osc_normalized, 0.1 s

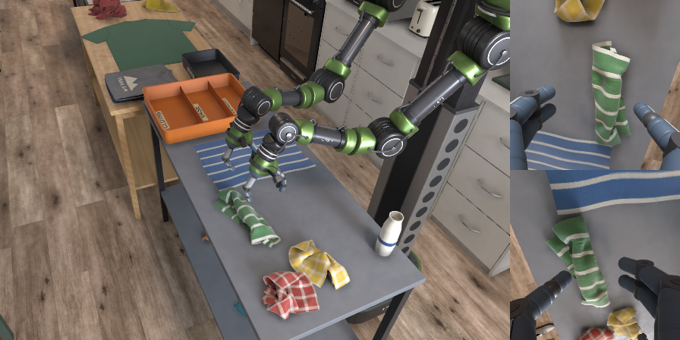R 687 -50 173, -11 7 -99, -99 2 11, 55, tips 0 -37 146, 12 35 147, -12 35 147. L 676 102 174, -11 2 -99, 99 4 -11, 92, tips 0 55 146, 12 -54 147, -12 -54 147. Base. Camera 1149 924 1083, -35 -67 -65, -90 42 5

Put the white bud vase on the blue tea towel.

[-0.084, -0.038, 0.000, -0.008, -0.019, -0.006, 0.24, 0.000, 0.022, -0.012, 0.000, -0.017, -0.006, 0.000, -0.017, -0.006, -0.104, 0.032, -0.008, 0.074, -0.018, 0.001, -0.57, 0.000, 0.000, 0.000, 0.000, 0.000, 0.000, 0.000, 0.000, 0.000, 0.000, 0.000, 0.000]
